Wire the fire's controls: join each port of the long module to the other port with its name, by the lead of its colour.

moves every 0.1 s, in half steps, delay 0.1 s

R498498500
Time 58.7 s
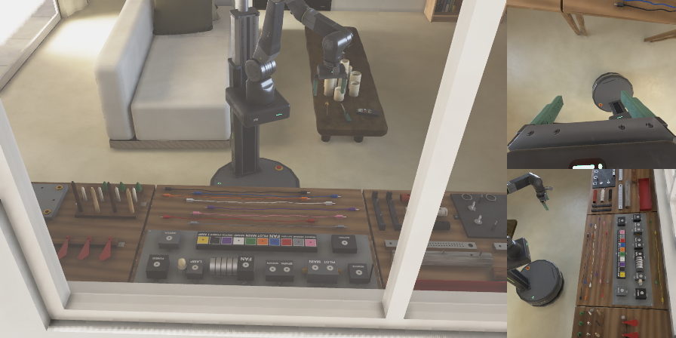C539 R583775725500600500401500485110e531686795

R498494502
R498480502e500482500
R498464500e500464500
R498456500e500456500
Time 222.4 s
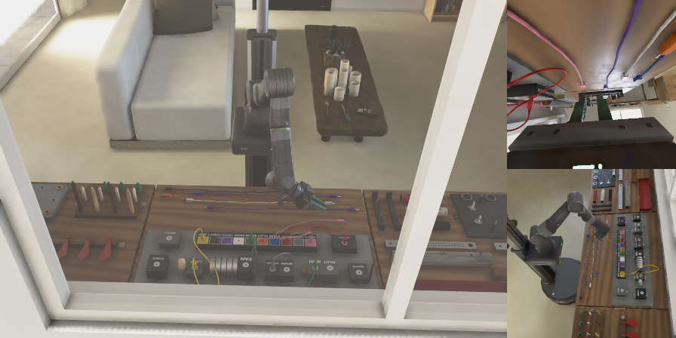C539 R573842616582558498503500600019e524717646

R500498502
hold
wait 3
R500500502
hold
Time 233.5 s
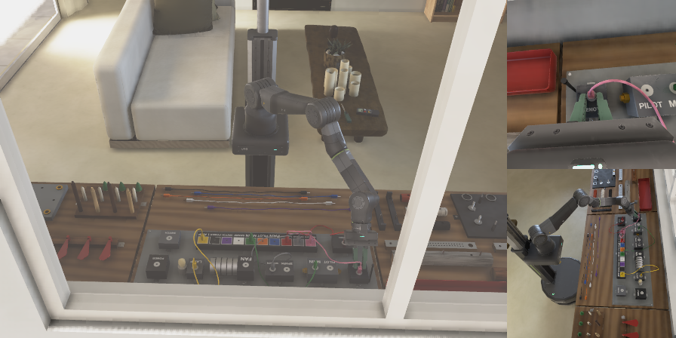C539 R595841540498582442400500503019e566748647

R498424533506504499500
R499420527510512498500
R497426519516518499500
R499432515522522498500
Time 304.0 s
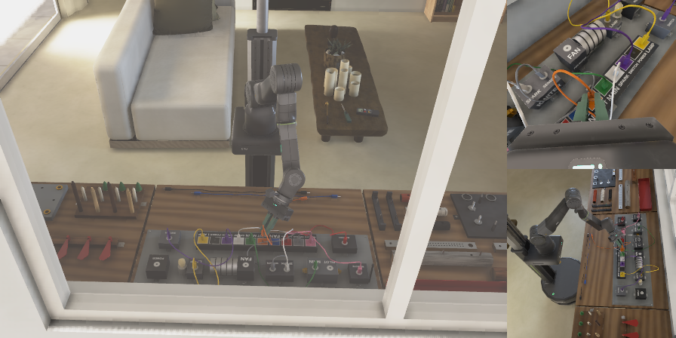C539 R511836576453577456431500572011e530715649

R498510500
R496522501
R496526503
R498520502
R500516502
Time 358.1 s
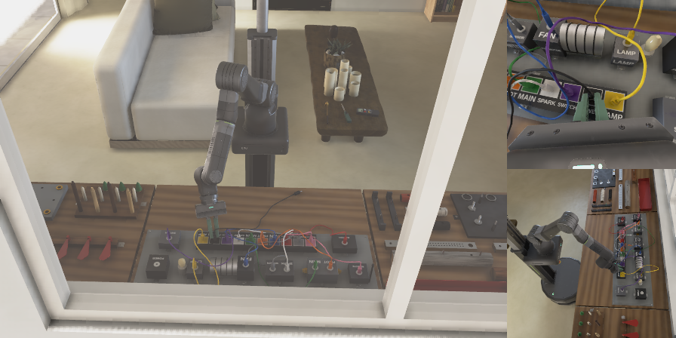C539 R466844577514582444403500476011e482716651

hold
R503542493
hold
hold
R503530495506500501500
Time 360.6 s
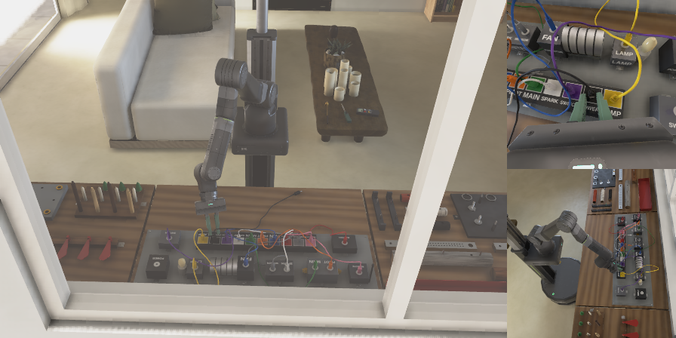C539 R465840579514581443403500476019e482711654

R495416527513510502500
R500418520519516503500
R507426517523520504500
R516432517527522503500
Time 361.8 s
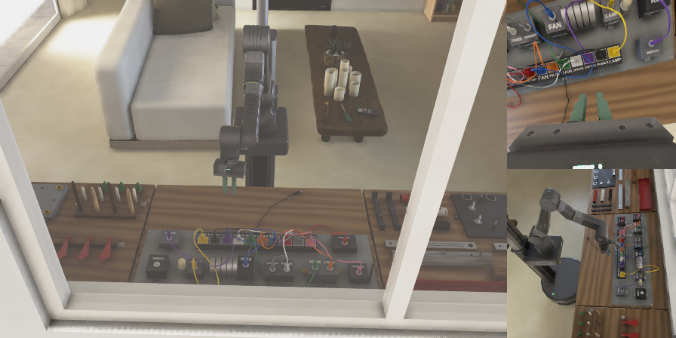C539 R481807600498599488402500519019e505689674

R556502548527524491500
R558504548527524491500
R556506548526524489500
R556508548526524487500
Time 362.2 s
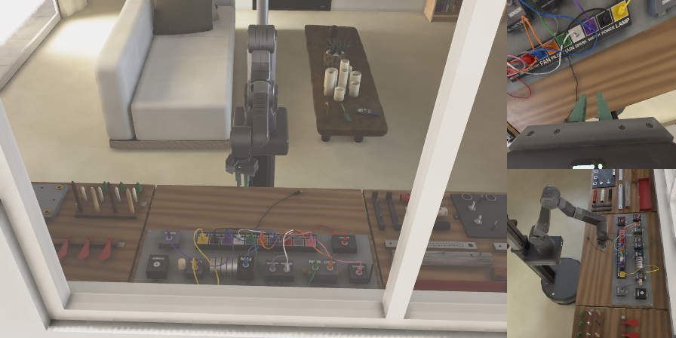C539 R493808610503600508407500537019e509689674

R556510548526522485500
R556510548526522485500
R556512548523524483500
R554516547521524484500
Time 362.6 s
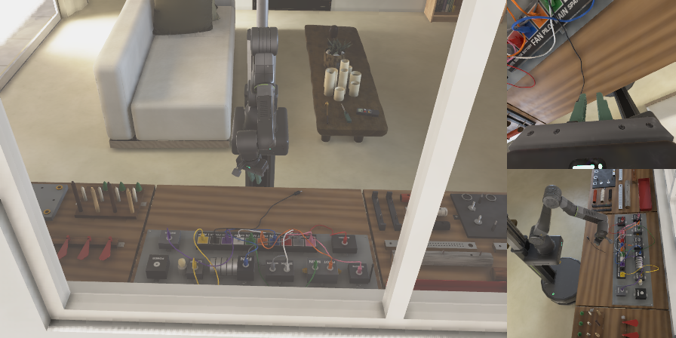C539 R506810621516595526415500553019e511690672

R552520547523524481500
R553524545523524481500
R551528543521524480500
R549532542519524480500
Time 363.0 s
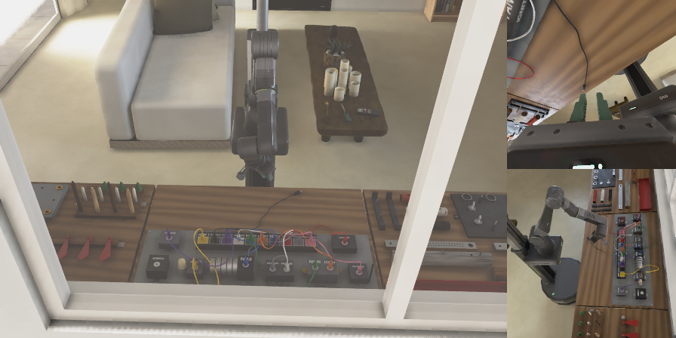C539 R518815631534587537426500568019e512693669

R544540540518524478500
R542546537516524477500
R534552530516522477500
R530558527514522477500
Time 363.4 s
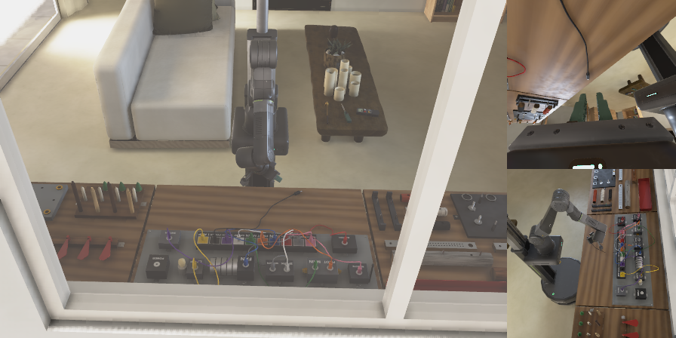C539 R528824639554574540440500580019e510699661

R522564520512522479500
R515562515511520482500
R508550509508512486500
R503536506503506493500
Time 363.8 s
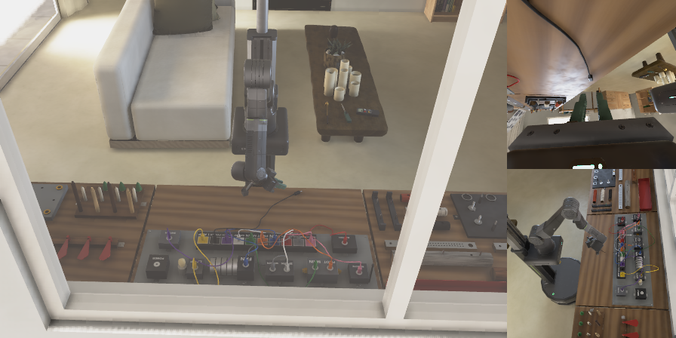C539 R533837644571560537454500589019e505713649

R503518504
hold
R500500502500500500500
hold
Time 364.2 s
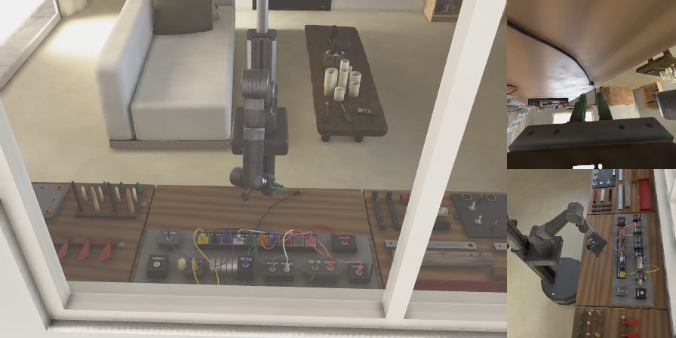C539 R534842644574557536456500590019e503718645

R500500502
R512504510
R528510517
R543514522500498500500
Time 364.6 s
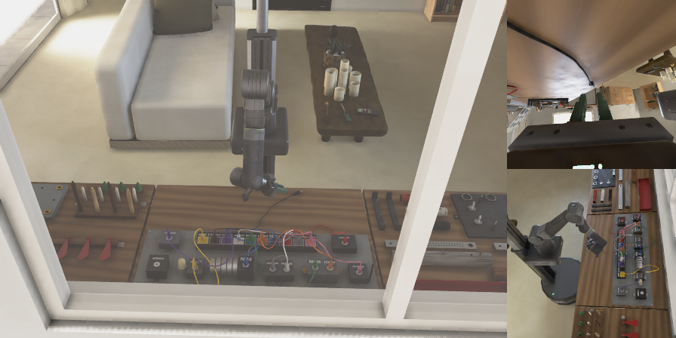C539 R535843645574557536456500590019e504718645

R550518527
R550522527500498500500
R543522524500498500500
R528526517
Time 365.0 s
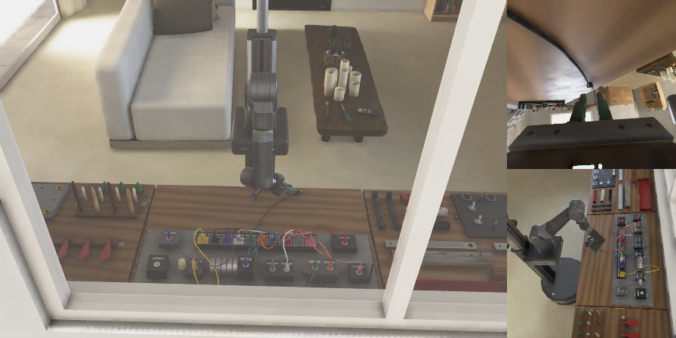C539 R545847650573557537455500589019e511721643

R512528508
R502522502
R500512502
hold
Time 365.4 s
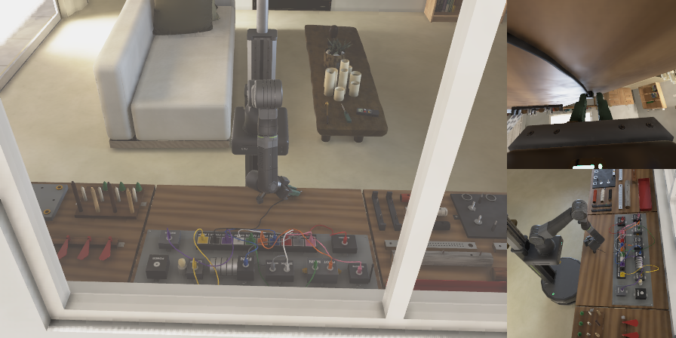C539 R549853652573557538454500589019e515726640

hold
R498502502500500500481
hold
hold
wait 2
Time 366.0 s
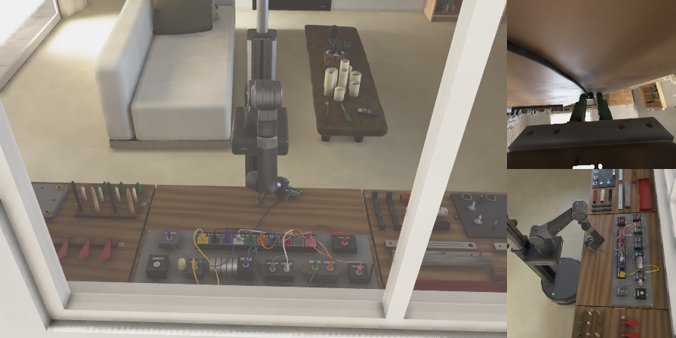C539 R549853652573557538454500589019e514726640

hold
hold
hold
R498486500498498502500
R496466499497498505500
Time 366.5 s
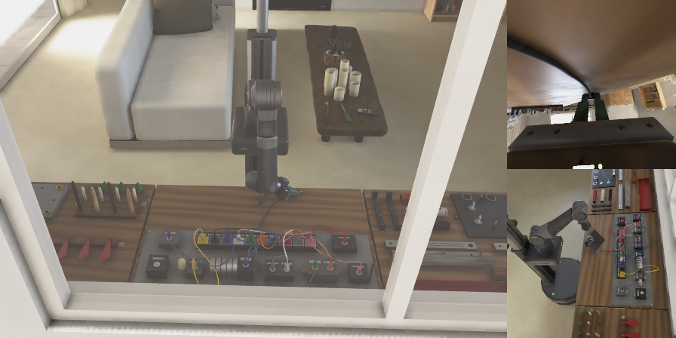C539 R548853652573557538454500589011e514726640

R491438494496498509500
R481418487492498514500
R469410477491496518500
R457414467490496520500
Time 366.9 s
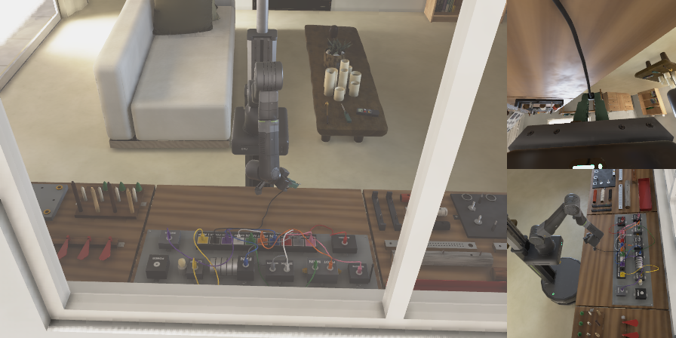C539 R545838650567565536453500588011e515712649

R447422457488496523500
R438432451488494523500
R431442446488494523500
R426450441486496523500
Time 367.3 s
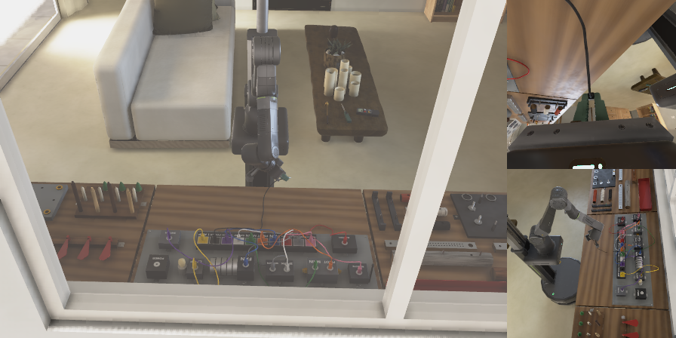C539 R533822639554578532450500586011e513696665

R421458438486496523500
R419464436486494523500
R418470434486494523500
R416476433486496523500
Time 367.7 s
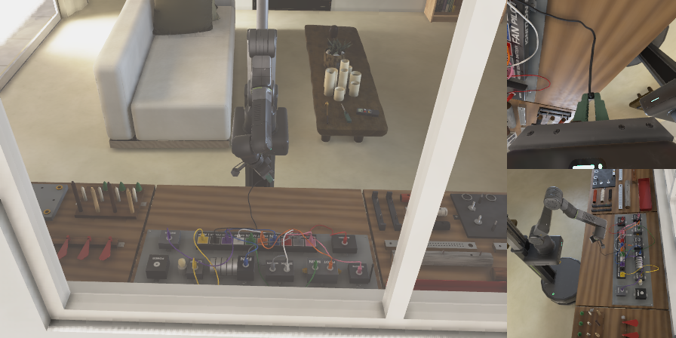C539 R515813625539589525446500584011e509691671

R414482433484494523500
R414484431484494523500
R414488431484494523500
R414492431484496521500
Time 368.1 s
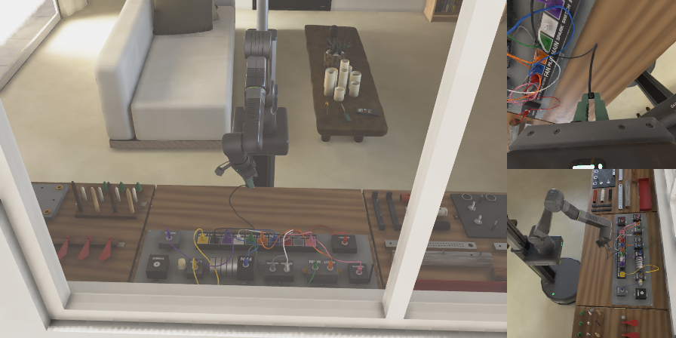C539 R497809609522596516443500582011e505692669

R414494431484496521500
R413496429482494524500
R411498429482494524500
R411500429484494521500
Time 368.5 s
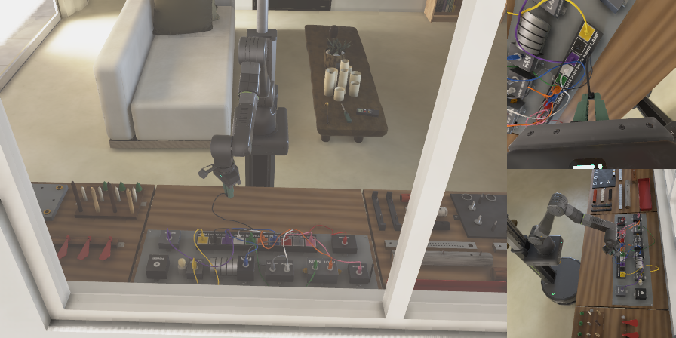C539 R477807594505600504440500580011e501697665

R411502429484494521500
R413504429482494524500
R414506431482494522500
R413510429482494522500
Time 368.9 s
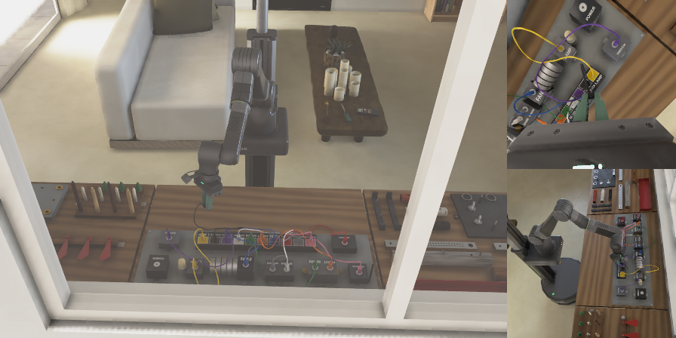C539 R458807578489599492437500578011e496703658

R413514429482496522500
R416518431482496522500
R416524433480494522500
R418530434480494522500
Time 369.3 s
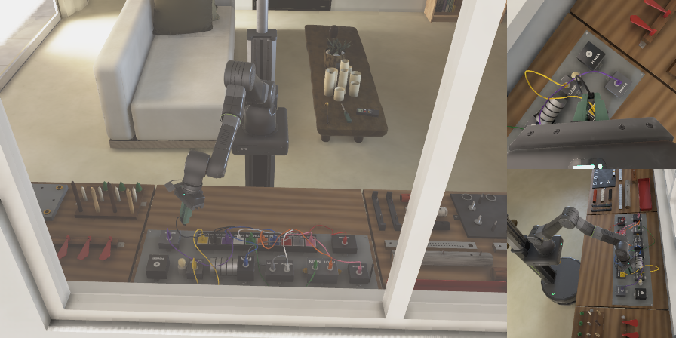C539 R439810562474594478435500576011e490713651

R423540435481494520500
R428552440483494519500
R440566452485496515500
R456574463488496512500
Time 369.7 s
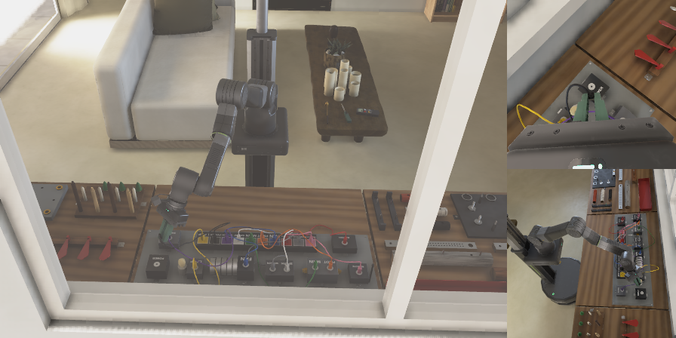C539 R422819548462586466432500573011e483727643

R474562479493498507500
R490544490
R500522498
hold
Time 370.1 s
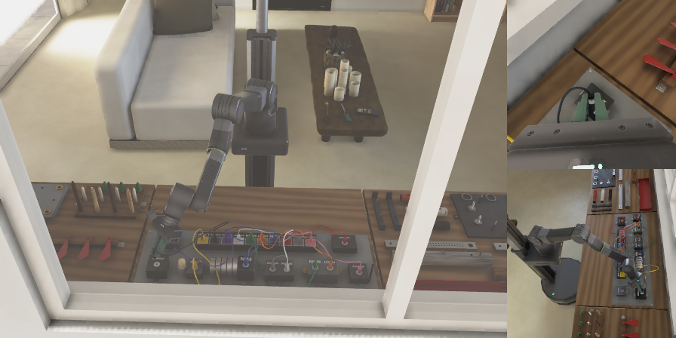C539 R416831543459583462431500573011e479739638

hold
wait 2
R504512501
R507524503498498500500
R506524501
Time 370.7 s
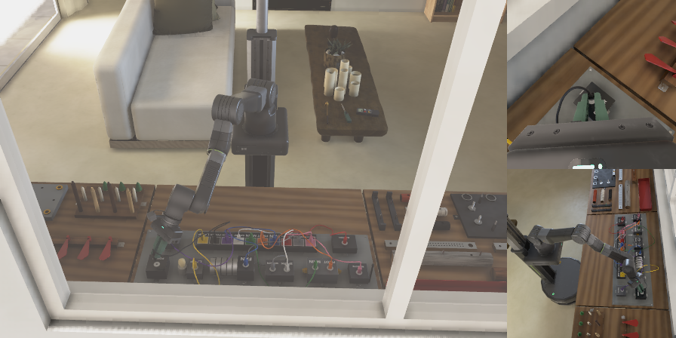C539 R417832543459583462431500573011e479741638

R502520502
R503518504
R503516504
R503516504
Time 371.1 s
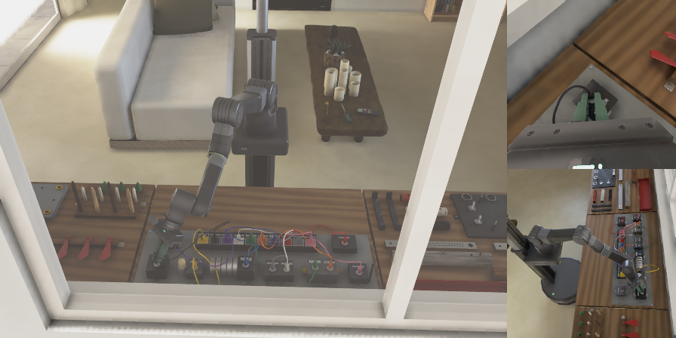C539 R417836543459582460431501572011e479743637

hold
hold
R500520500
R498530500504500497500
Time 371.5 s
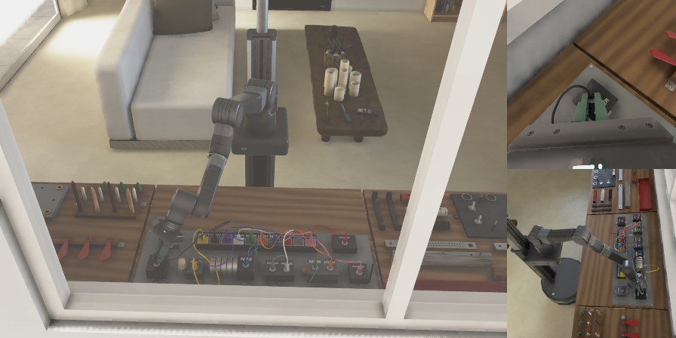C539 R417837543459582460431500572011e479743637

R498538498
R495546497503500495500
R497548496
hold
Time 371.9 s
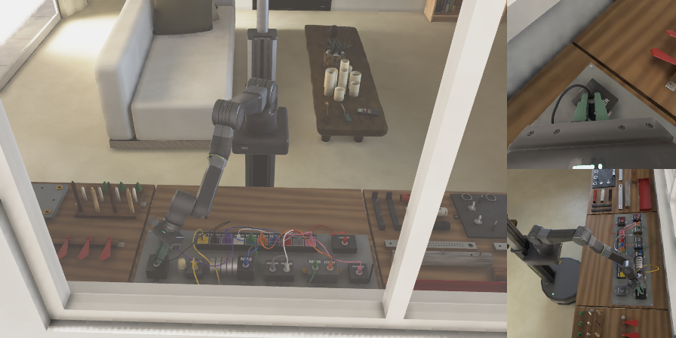C539 R417838543459582460431500572011e478746636

hold
hold
hold
R498536498
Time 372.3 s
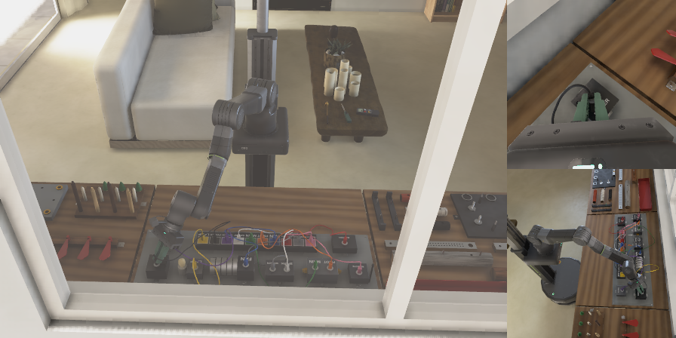C539 R417838543459582460431500572011e478746636

R498528498
R500518500504500497500
R500508500
R500498502502500498500
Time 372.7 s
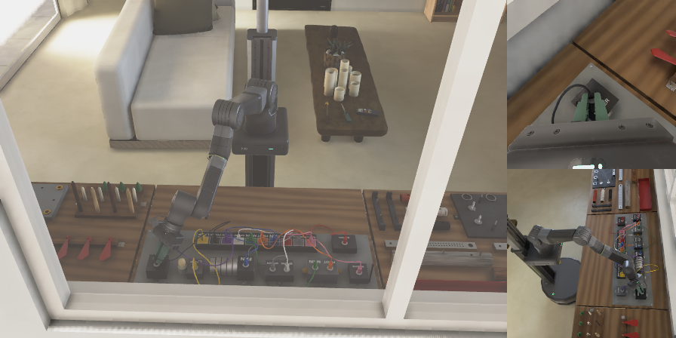C539 R417838543459582461431500572011e478745636

R502488502
R502476502
R503466504
R503454504
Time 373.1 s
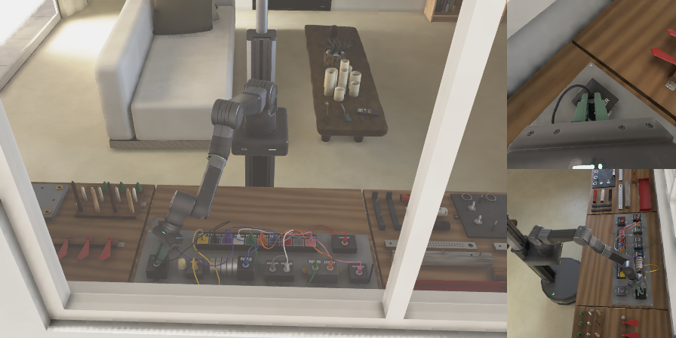C539 R417838543460583462431499572011e479744636

R503444504
R504446501495500505500
R505482505
hold
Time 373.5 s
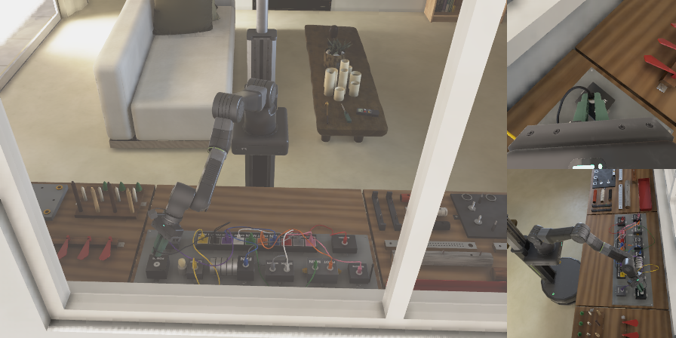C539 R417830544459582460431500572011e479739638

hold
hold
hold
R502512502502500498500
R500524502505500495500
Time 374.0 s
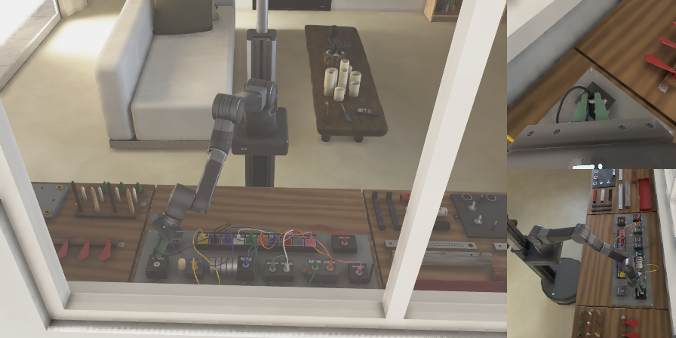C539 R417831543459582461431500572011e479739638

R500526502
R502520502
R502516502500500500500
R502516502
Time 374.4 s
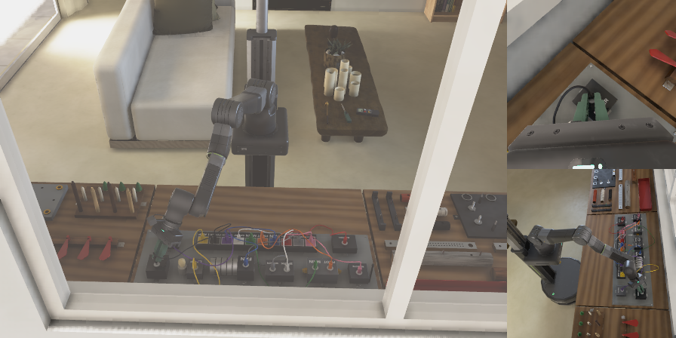C539 R417836543461584463431500572011e478744637

R502516502
hold
hold
R500520500502500498500
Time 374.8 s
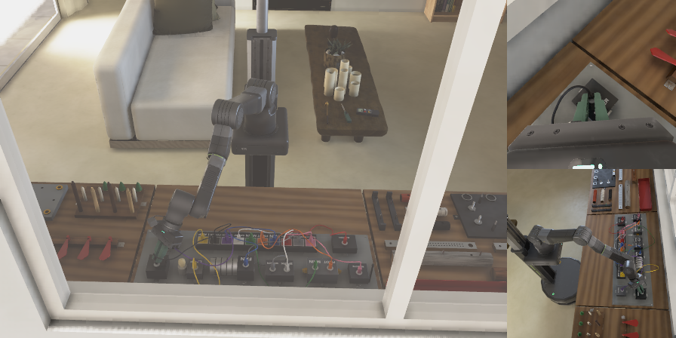C539 R417837543461584463431500572011e478745636

R498530500
R498540498501500496500
R495546497503500495500
R495546497
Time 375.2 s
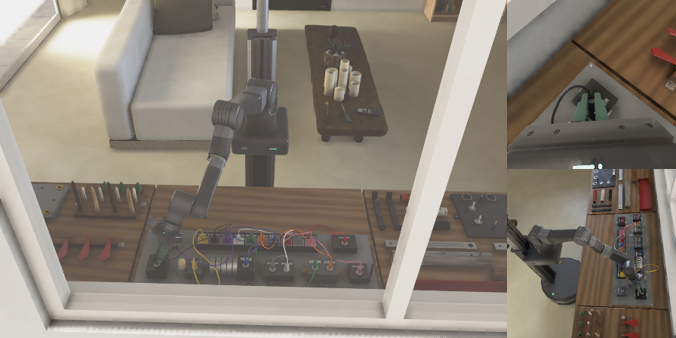C539 R417838543461584462431500572011e478746636

hold
hold
R498546498502500500500
R498546498498500500500
R498546498
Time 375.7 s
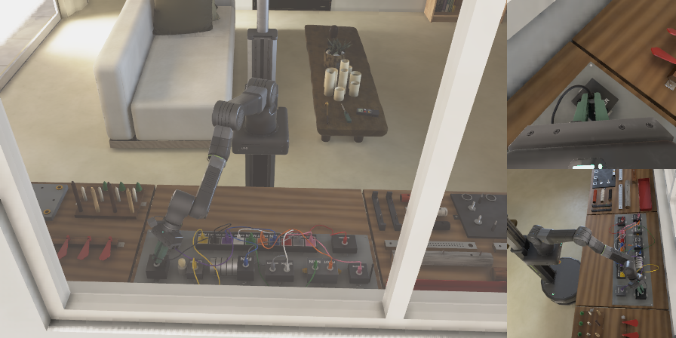C539 R417838543460583462431500572011e478747636

hold
R498546498504500497500
hold
hold
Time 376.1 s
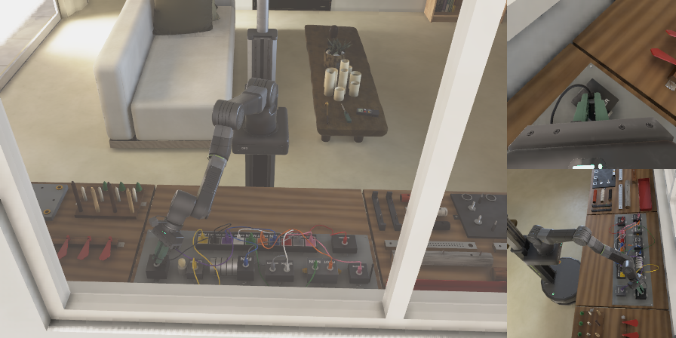C539 R417838543458582461431500572011e478746636

R498546498
R498548498502500498500
hold
hold
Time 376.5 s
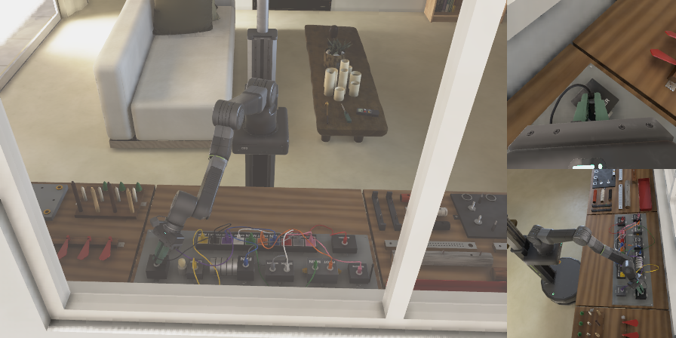C539 R417839543457581460431499572011e478746636

hold
R498544498501500496500
R498544498
R498544498
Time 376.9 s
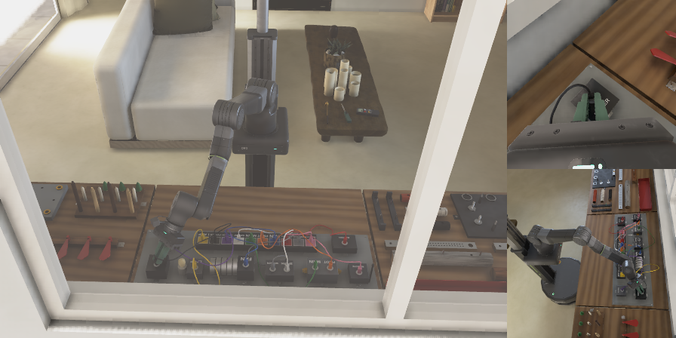C539 R417839543457580459431500573011e478746636

R498544498504500497500
hold
hold
R498544498502498498500
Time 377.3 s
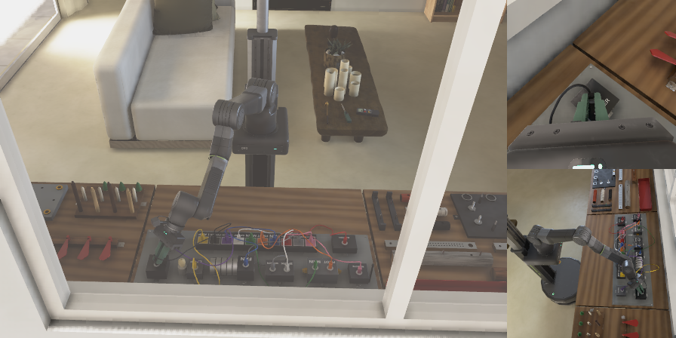C539 R417839543456580459431500573011e479746636

R498544498500498498500
hold
hold
R500532500504500497500
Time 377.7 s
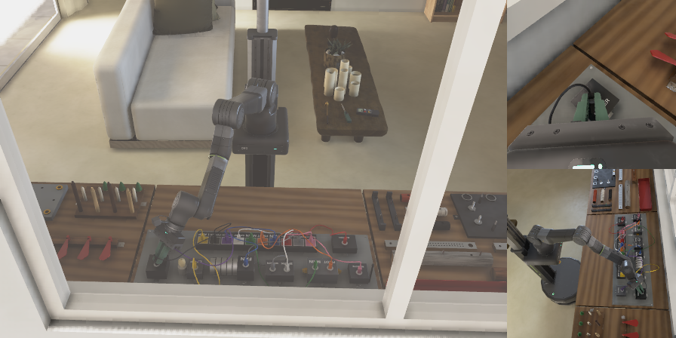C539 R417839543456579457431500572011e478745636

R502520502502500498500
R503506504500500498500
R505496505500500500500
R505494505
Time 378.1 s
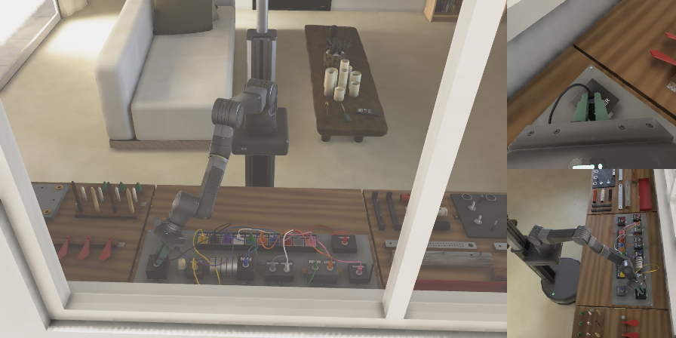C539 R417839543456579457431500572011e479744637

hold
hold
R505494505500500500510
R505494505500500500508
hold
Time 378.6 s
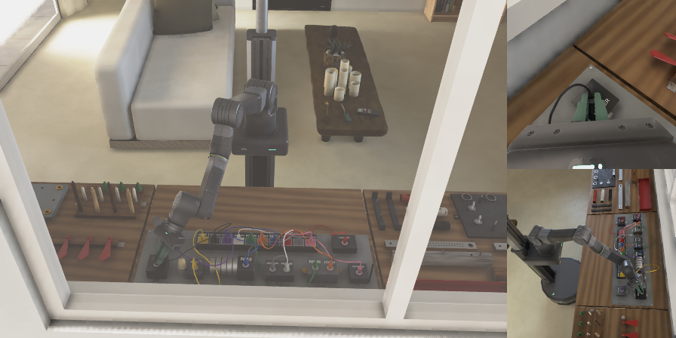C539 R417839543455578457431500572011e479743637

hold
hold
hold
hold
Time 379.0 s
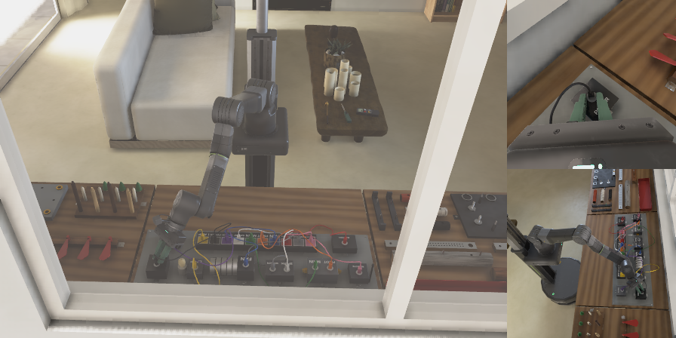C539 R417838544455579457431500572019e479742637

hold
R508484509
R515466515
R525438522502500498500
R528416527505500495500
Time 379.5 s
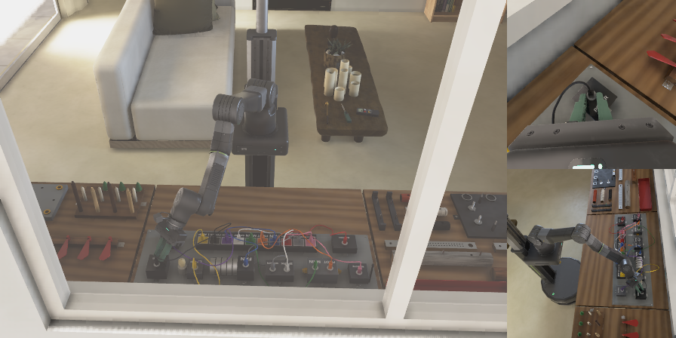C539 R419835545455579457431500572019e480738638

R526404528510500490500
R522406530517500483500
R531418543522500475500
R540432562525500473500
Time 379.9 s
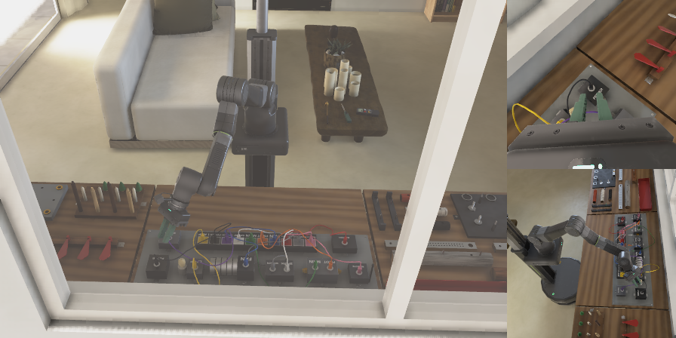C539 R424816551462585463431500572019e483723645

R547450579527500472500
R554470592527500472500
R557484595527500472500
R554490590526500475500
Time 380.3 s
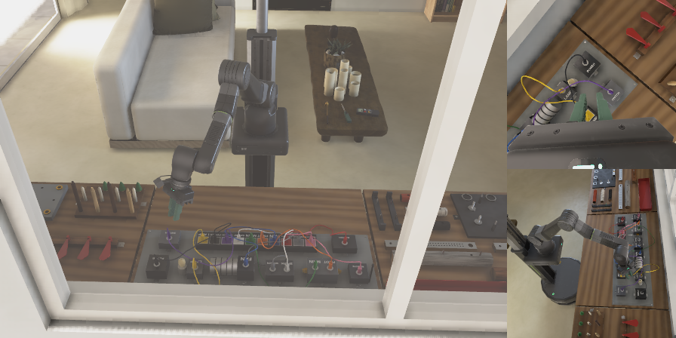C539 R434805567480596480431500572019e485711653

R540496570519502480500
R525498546513502485500
R513500524
hold
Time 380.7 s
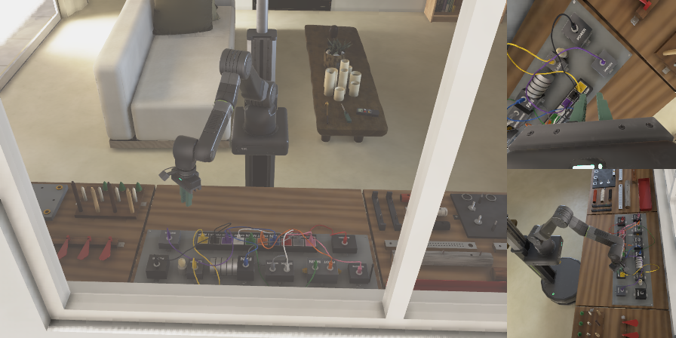C539 R442804582495600494431500572019e486706658

hold
R502498502
R502498502500500500540
R502498502500500500540
R502500502500500500540
R502500502500500500540
